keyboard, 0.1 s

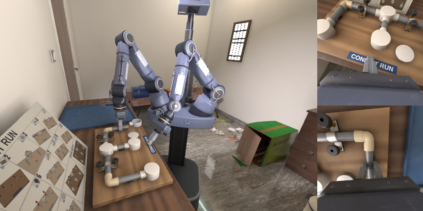R -212 438 744, -3 100 -1, -38 0 93, 19. L -29 442 612, -54 75 -38, -58 0 81, 0. Base. Camera 478, 1 36 93, 100 -4 0

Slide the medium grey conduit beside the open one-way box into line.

R> s1 e1 x19
